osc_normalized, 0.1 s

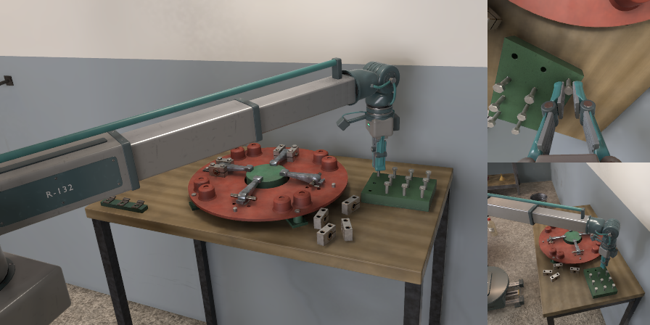R 860 -519 884, 0 0 -100, 87 50 0, 12. Camera -374 -805 1468, 80 44 -41, 44 -89 -9

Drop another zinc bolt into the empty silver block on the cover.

[0.004, 0.005, 0.069, 0.000, 0.000, 0.000, 1.00]
